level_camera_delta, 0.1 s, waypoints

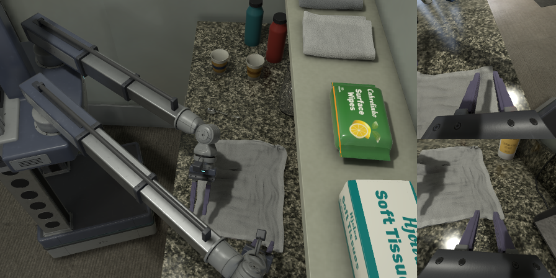R 151 1107 448, 30 69 65, 90 0 -43, 30. L -47 1105 553, -14 69 -71, -98 0 19, 29. Camera 1174, -1 80 60, 100 1 0

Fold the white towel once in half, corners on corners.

R497503490498500500500 L496502489501499499500
